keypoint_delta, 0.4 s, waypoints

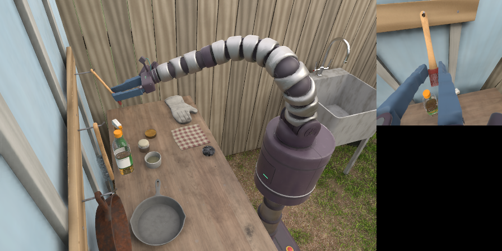R -332 635 972, -94 30 -16, -19 -8 98, 34. Camera 1967, 0 65 76, 100 0 0

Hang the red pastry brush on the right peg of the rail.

R474535492489455505494459486
